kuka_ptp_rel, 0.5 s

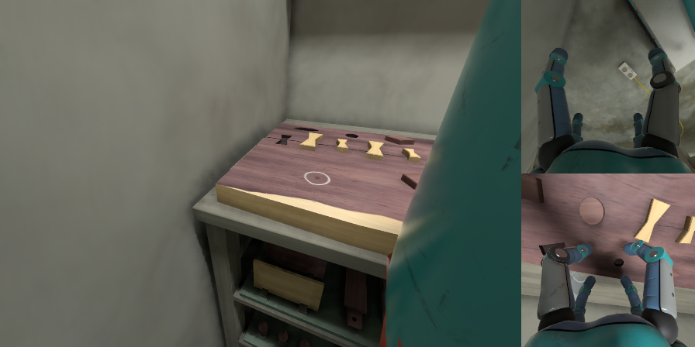R joints -58 50 64 107 77 -101 -13, 25 -685 906, -2 0 -100, 94 -33 -2, 61, tips 0 -37 123, 38 0 123, 0 37 123, -38 0 123. L joints -11 32 -55 56 -162 23 -49, 45 374 379, 0 0 -100, 0 -100 0, 126, tips 0 73 123, 73 0 123, 0 -73 123, -73 0 123. Torso joints 423. Base. Head -52 30. Camera 132 -72 1040, 53 -68 -50, -79 -61 0

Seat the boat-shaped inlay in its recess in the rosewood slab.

R: PTP_REL {A1 0.16, A2 0.21, A3 -0.22, A4 -0.30, A5 -0.05, A6 0.04, A7 -0.03}
R: GRIP(61.0)
L: PTP_REL {A1 -0.01, A2 0.04, A3 0.06, A4 0.28, A5 -0.07, A6 0.33, A7 0.06}
SET_base({forward -16.5, left -0.7, turn_left -12.00})
